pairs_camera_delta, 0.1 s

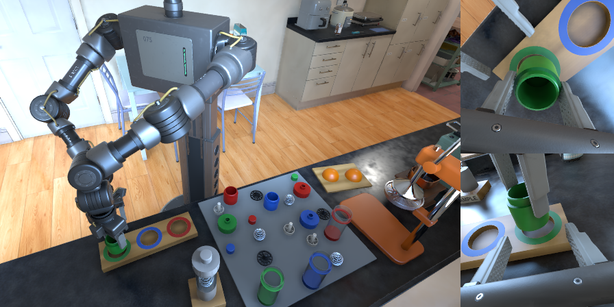R -394 252 878, 40 82 -40, -89 25 -37, 73. L -359 267 823, -5 76 65, 87 35 -34, 56. Base. Camera 835, 5 -76 -65

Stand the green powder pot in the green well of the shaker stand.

R: position x=+1 y=+0 z=+0 | L: position x=-6 y=+3 z=+1 rotation rx=-0.1 ry=-1.8 rz=-1.0 grip=-6 | base forward=+0 left=+0 turn_left=+0.0
